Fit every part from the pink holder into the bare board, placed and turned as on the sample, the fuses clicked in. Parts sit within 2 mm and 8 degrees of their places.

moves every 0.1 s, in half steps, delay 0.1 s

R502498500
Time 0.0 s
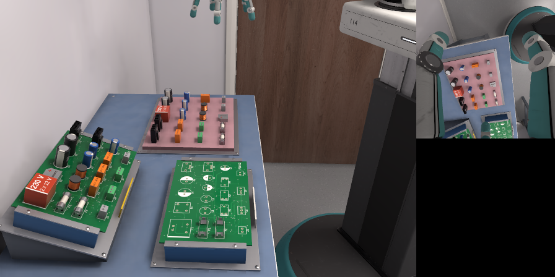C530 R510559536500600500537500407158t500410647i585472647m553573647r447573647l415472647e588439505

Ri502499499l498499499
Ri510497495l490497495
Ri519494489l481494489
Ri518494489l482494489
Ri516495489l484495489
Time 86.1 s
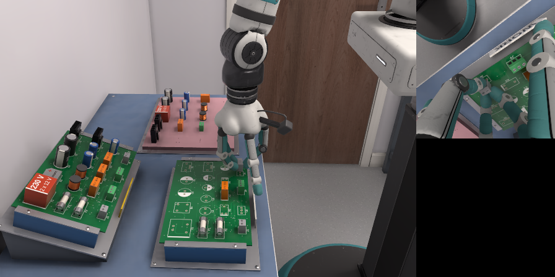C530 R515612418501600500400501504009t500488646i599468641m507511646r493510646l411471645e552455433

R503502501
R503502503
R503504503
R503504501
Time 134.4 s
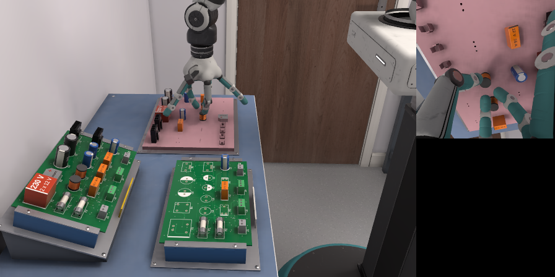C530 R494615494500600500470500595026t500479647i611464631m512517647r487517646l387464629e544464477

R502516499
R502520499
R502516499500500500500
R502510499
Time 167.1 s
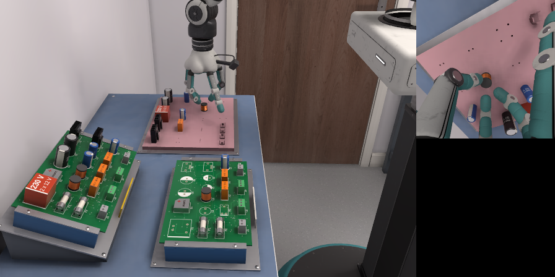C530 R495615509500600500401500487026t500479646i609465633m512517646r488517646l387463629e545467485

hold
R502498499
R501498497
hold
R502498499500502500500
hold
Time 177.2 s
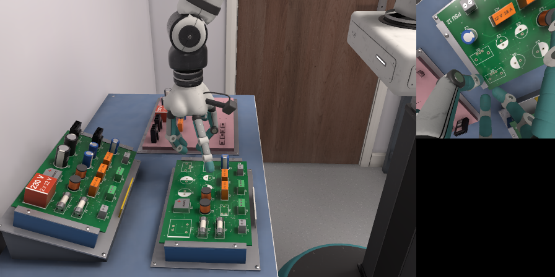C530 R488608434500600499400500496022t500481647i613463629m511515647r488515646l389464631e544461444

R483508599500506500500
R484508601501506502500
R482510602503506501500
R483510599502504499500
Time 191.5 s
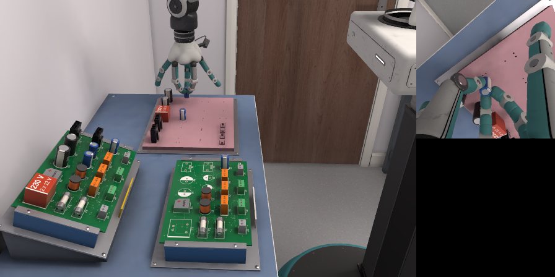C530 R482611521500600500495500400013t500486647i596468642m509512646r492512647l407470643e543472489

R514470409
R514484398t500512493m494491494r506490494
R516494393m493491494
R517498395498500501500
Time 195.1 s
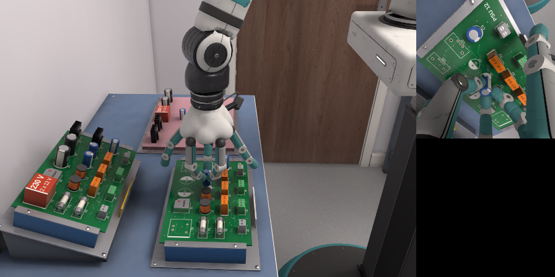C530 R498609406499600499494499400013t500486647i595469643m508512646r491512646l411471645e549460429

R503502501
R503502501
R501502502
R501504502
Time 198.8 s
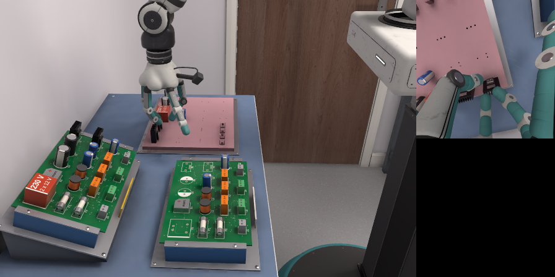C530 R468609471500600499401500485022t500481647i612464630m511515646r489515647l387464629e535472465

R478506554503530501500i501500499
R489502528501516502500
R497498510
hold
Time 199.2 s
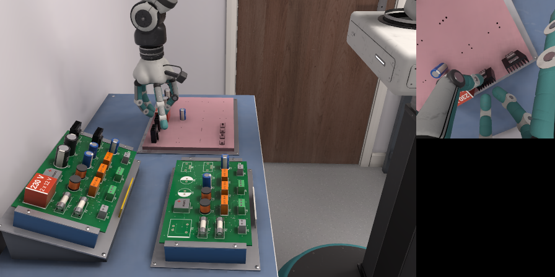C530 R463611481500600500400500504022t500481647i612464630m511515646r489515647l387464629e534475468

R502500499500500500500
Ri502499498
R503500501
R504508500
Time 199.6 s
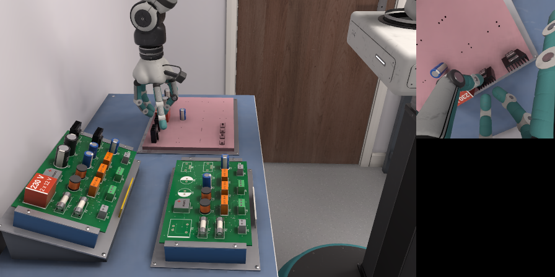C530 R463611480500600500400500505022t500481647i612464630m511515646r489515647l387464629e534475468

R504518499i500500499
R502522499
R500520500
R501510502i504499497
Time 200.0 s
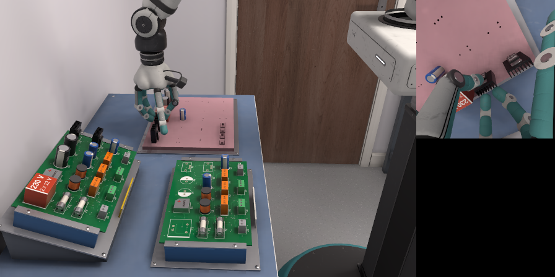C530 R463615480500600500400500505022t500481647i609465632m511515646r489515647l387464629e532478468

R503502501i504499496
hold
Rt500504500i501499499m498498500r502497500
Rt500506500m497496500r503496500
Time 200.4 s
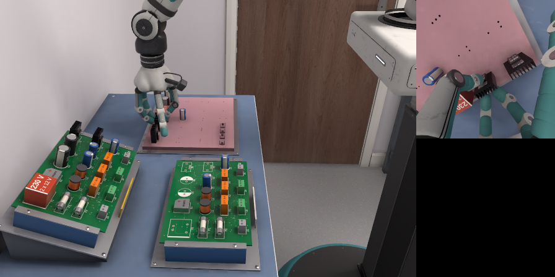C530 R463616480500600500400500504022t500481647i613464629m511515646r489515647l387464629e532478468

Rr503496500
Rt500501500m497496500r503495500
Rt500504497i499501501m498498498r502497498l501500500
Rt500507495i497501503m497496496r503495496l503501503
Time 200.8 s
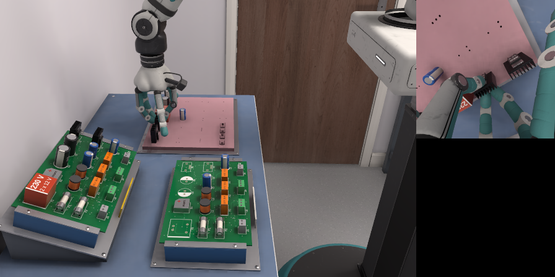C530 R463616480500600500400500504014t500485648i613463629m509512647r492512648l387464629e532478468

Rt500509495i496502504m497496496l506502505
Rt500509496i494502505m497494497r504494496l506502505
Rt500510496m497493497r504493496l506502505
Ri496501504m496493497r505492496l506502505
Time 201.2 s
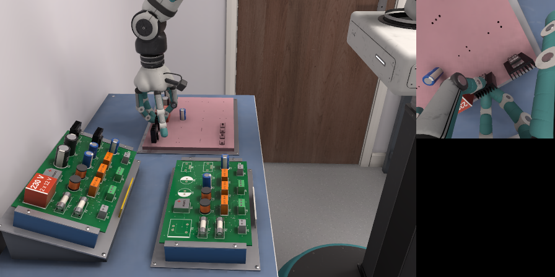C530 R463616480500600500400500504011t500487646i607465635m508512646r493512646l394466635e532478468

Rt500511495i494502504m496492496l506502504
R501486502t500512494m495491495r505491495l506502504
R503466501t500512493i497501502r505490494l505501503
R506444489t500513492i501500499m494490494r506489493l507502504
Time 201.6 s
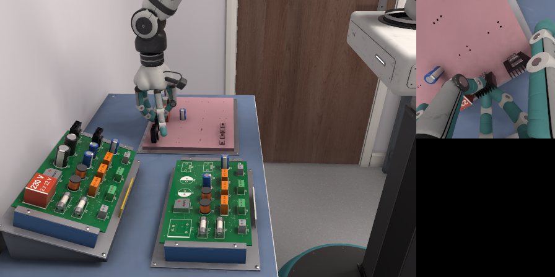C530 R463614480500600500400500504010t500487647i599468641m507511646r493511646l400468639e532478468

R514430471t500514492i503499498l507502504
R524438446
R534464418501500497500i502499498m495489494r506489493l505502503
R538490401500500496500
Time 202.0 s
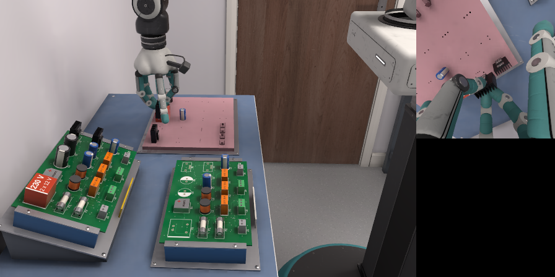C530 R468601469500600500400500505010t500487647i599468641m507511646r493511646l407470643e539466462

R541504396499500496500
R541508398499500496500
R542508400499500496500
R542508400
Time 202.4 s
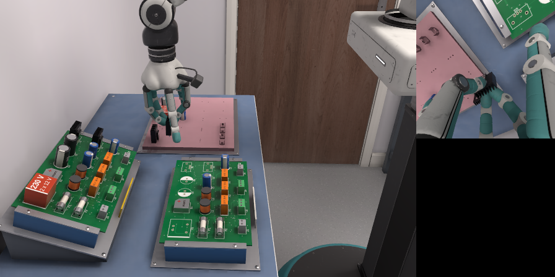C530 R477603446503600500400503505010t500487647i595469643m507511646r493511646l410471645e541463450

R540510400499500496500
R537514413
R528518433
R519514460
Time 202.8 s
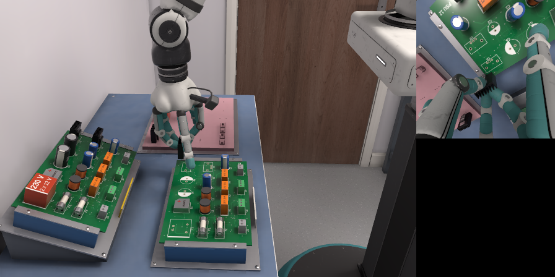C530 R484606427505600500400505505010t500487647i595469643m507511646r493511646l410471645e543463440

R509506484t500514491m495489493r505489493l501500500
hold
hold
hold
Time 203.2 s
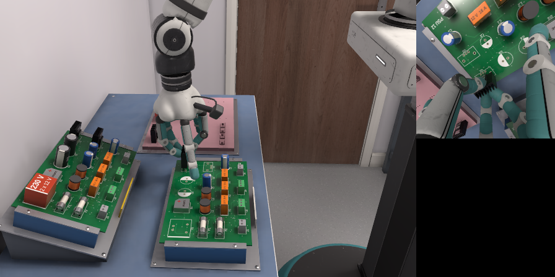C530 R485607425505600500400505505010t500487647i595469643m507511646r493511646l411471645e542463439

R503498501499500498500
R503500501
R501502502
R501502504t500515491r504489494
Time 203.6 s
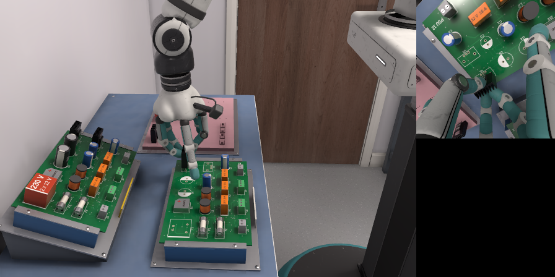C530 R485608424506600500400506505010t500487647i595469643m507511646r493511646l411471645e542464439

R501502504
R503502501
R503504501
R503504501
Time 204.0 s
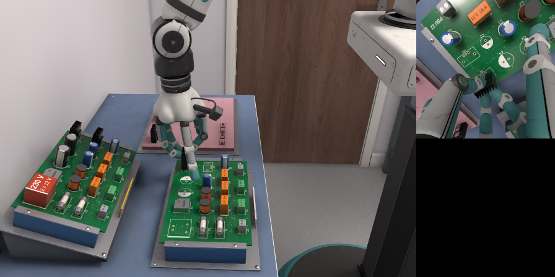C530 R485609425506600500400506505010t500487647i595469643m507511646r493511646l411471645e541465439

hold
R501498502
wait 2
R503500501t500511494i504499498m497492496r503492496
R503502501t500504498i501500499m499497499r501497499
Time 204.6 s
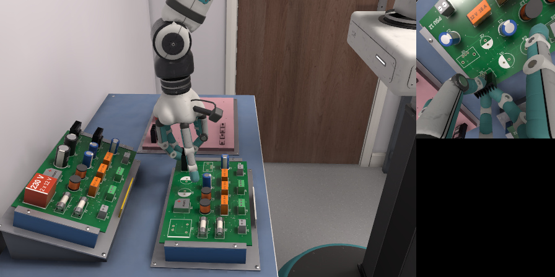C530 R485609425506600500400506505010t500487647i595469643m507511646r493511646l411471645e541465439

Rt500499500i499500500m500501500r500501500
Ri499500501
Rt500499500m501501500r499501500
hold
R503498501t500496500i502499499m503502500r498502500l496499498
Rt500495499i503499498m503503499r497503499
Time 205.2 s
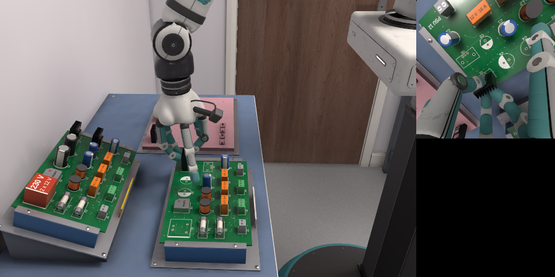C530 R485610425506600500400506505014t500485647i596469643m508513647r492513647l411471645e541465439

R503496501t500495500l496499498
R501490504t500498500i506498496m501502500r498502500l492497495
R500470506i509497493m501501501l486495491
R499454513t500498500i507498495m502502501r498502501l485495490
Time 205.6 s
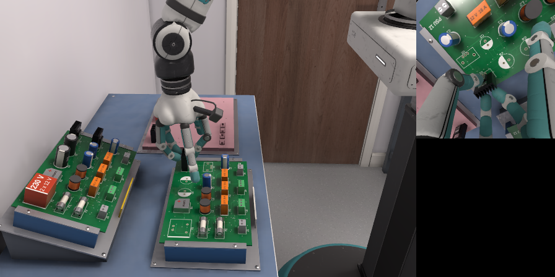C530 R485608425506600500400506505022t500480647i599468641m511515646r489515646l404469641e542463439

R494454545501500502500t500496500i510497492m503503501r497504501l488496491
R486466579l492497494
R481484600t500498500i505499496r498502500
R479502605501500502500i504499496m501501500l497499497
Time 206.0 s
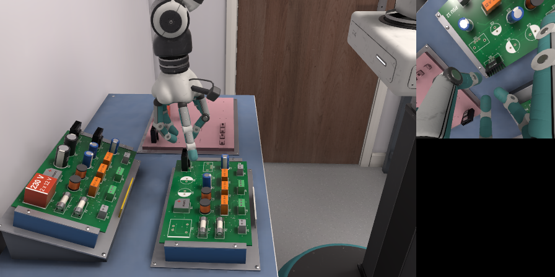C530 R482600436505600500400505505030t500477647i608465633m513518647r487519647l389464631e545460447

R480512607i504499496
R480514607501500502500
R478512608
R480512607501500504500
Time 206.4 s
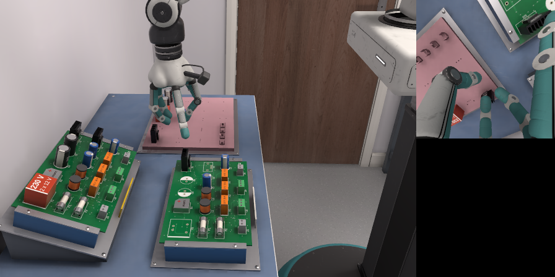C530 R478602456504600500400504505030t500477647i609465633m514519647r486519647l388463629e542462456

R479512605
R479514605
R479514605501500502500
R479514605500500504500
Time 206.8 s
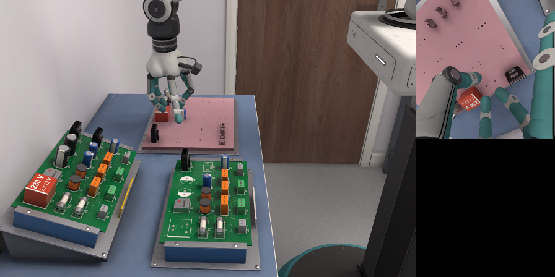C530 R472606482503600500400503504031t500477647i609465633m514519647r486519647l388463629e538469470

R479512605
R481512600
R485512583
R487510561
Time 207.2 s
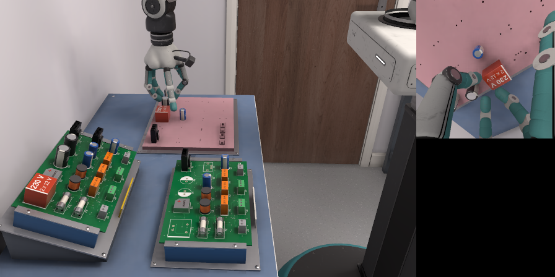C530 R468609502501600499400501504031t500477647i609465633m514519647r486519647l388463629e537475479

R493504533501500504500
hold
R502498499
R502498499502500499500
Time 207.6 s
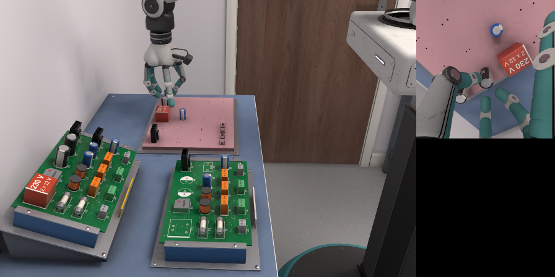C530 R466610511500600499400500504031t500477647i609465633m514519647r486519647l388463629e536478483

hold
R502498499
hold
hold
R501498497
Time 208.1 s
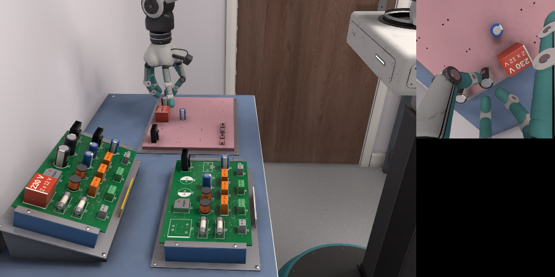C530 R466610511500600500400500504031t500477647i609465633m514519647r486519647l388463629e536478483

R503498497
hold
R502498499
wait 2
R502510499
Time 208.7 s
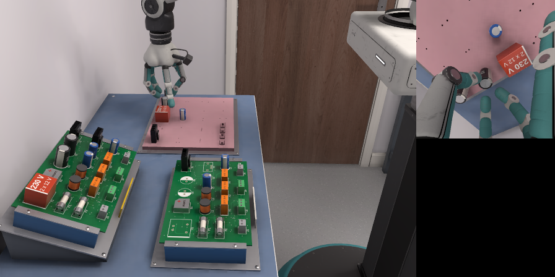C530 R466610510500600500400500505031t500477647i609465633m514519647r486519647l388463629e536478483

R502520499
R502524499
R502520499
R503512501
